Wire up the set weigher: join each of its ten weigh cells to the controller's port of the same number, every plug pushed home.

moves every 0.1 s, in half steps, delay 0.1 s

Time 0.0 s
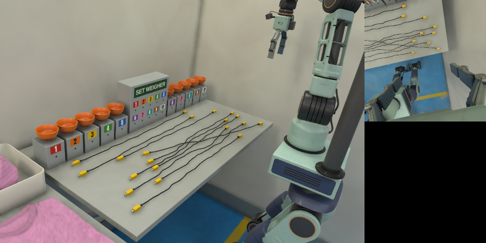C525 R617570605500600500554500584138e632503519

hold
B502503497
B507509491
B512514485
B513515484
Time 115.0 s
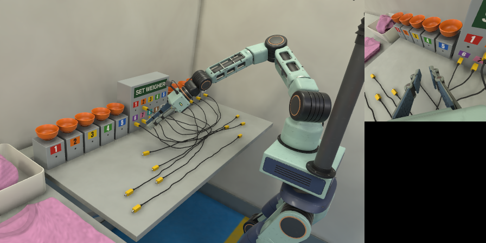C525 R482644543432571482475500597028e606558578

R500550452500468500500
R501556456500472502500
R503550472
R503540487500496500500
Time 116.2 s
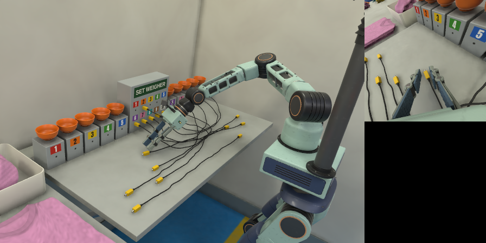C525 R482662531438571466452500588028e601578581

R502524500e494506500
R500518500e494506500
R500512500e496502499
R500506500e496504499
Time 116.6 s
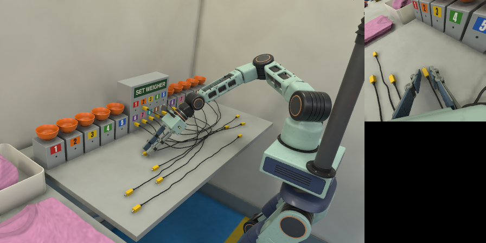C525 R482667530438570466452500588028e600579581

R500502500e500500500
hold
R500500500502500500472
Re500498500
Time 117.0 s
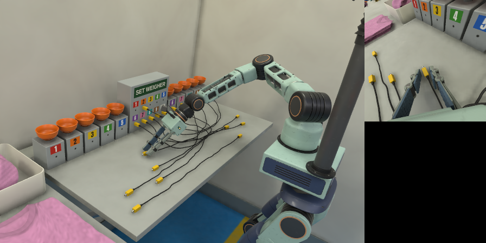C525 R482668531438571466452500588028e599579581

hold
hold
hold
hold
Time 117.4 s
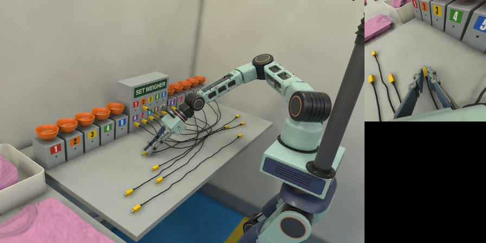C525 R482668531438571467452500588013e599579581

hold
hold
R499486504
R496470509500502500500
R486454510500508500500
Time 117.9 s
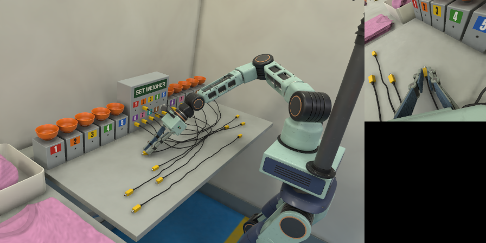C525 R482667531438571467453500588013e600579581

R472446505500514500500e482448488
R462456489500520498500e464456482
R453468477500526498500e456474482
R446480468500530500500e448506484
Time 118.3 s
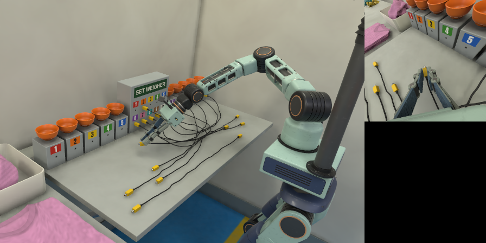C525 R477657531435571473461500592013e596570579

R443486461500534502500
R442492457500538502500
R443496457500540500500
R445500456498540500500
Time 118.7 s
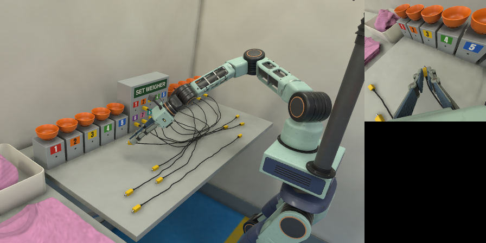C525 R465653523431571489484500599013e584575575

R448504458500540502500
R446506458500540500500
R446506458500538500500
R443508457500538500500
